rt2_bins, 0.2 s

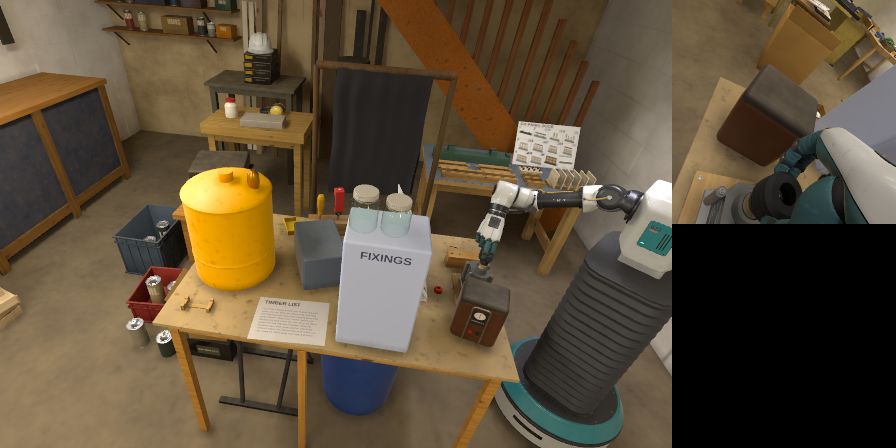R 473 -377 216, -1 0 -100, 93 37 -1, 40, tips 16 18 124, 23 73 125, 7 74 125, -10 43 56, -22 42 51. Base. Camera 1591 31 1038, -55 -61 -57, -76 64 5

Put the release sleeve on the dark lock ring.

0 128 128 115 128 128 128 187 128 128 128 128 128 128 128 128 128 128 128 128 128 128 128 128 128 128
